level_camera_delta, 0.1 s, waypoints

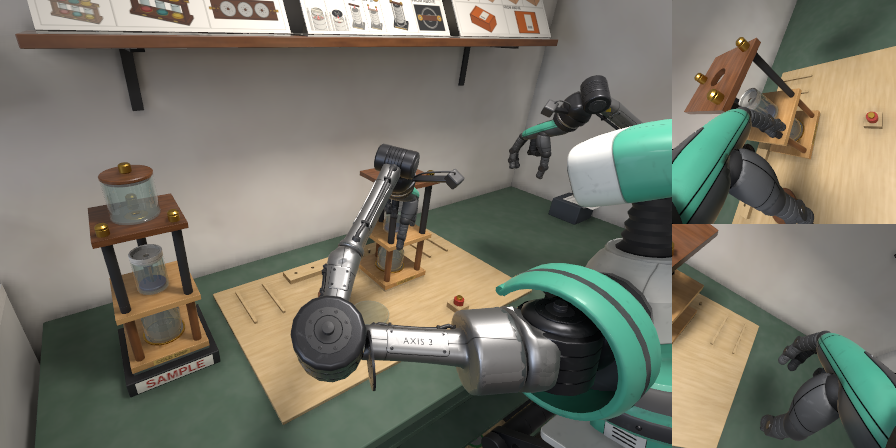R 496 310 924, 0 100 0, -38 0 92, 64, tips 15 7 125, 24 86 125, 7 87 125, -10 40 66, -22 39 59. L 162 400 736, 1 100 2, -32 2 -95, 96, tips 15 9 124, 24 -103 125, 6 -103 125, -10 -40 66, -22 -39 59. Base. Camera 660, 1 46 89, 100 -2 0

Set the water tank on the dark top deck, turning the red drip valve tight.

R500500500500500500501t500500500i500500500m500500500r500500500l500500499 L464555454505500499500t500500500i500500499m500500500r500500499l501501501 B500500500
